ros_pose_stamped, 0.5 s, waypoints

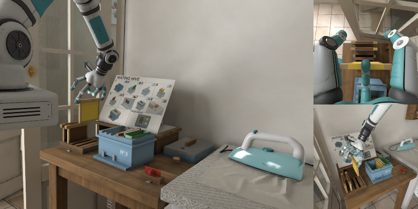R 482 454 1067, -16 55 -82, 76 -46 -46, 107, tips 0 -80 147, 76 -24 147, 50 67 147, 12 -16 109, -78 -27 147. Base. Camera -25 -698 1227, 63 76 -15, 77 -63 5
pose: {position: {x: 0.4822, y: 0.4542, z: 1.0671}, orientation: {x: -0.853, y: -0.425, z: -0.052, w: 0.298}}
gripper: {position: 0.1066}
thumb: {thumb_x: 0.0000, thumb_y: -0.0804, thumb_z: 0.1468}
index: {index_x: 0.0757, index_y: -0.0245, index_z: 0.1466}
middle: {middle_x: 0.0504, middle_y: 0.0671, middle_z: 0.1466}
ring: {ring_x: 0.0116, ring_y: -0.0158, ring_z: 0.1090}
little: {little_x: -0.0780, little_y: -0.0267, little_z: 0.1469}
base: {forward: 0.0000, left: 0.0000, turn_left: 0.000}

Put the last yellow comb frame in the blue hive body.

pose: {position: {x: 0.5461, y: 0.3341, z: 1.0876}, orientation: {x: -0.864, y: -0.400, z: -0.055, w: 0.300}}
gripper: {position: 0.0920}
thumb: {thumb_x: 0.0000, thumb_y: -0.0810, thumb_z: 0.1467}
index: {index_x: 0.0758, index_y: -0.0245, index_z: 0.1465}
middle: {middle_x: 0.0385, middle_y: 0.0560, middle_z: 0.1498}
ring: {ring_x: 0.0116, ring_y: -0.0159, ring_z: 0.1095}
little: {little_x: -0.0638, little_y: -0.0187, little_z: 0.1499}
base: {forward: 0.0000, left: 0.0002, turn_left: 0.000}
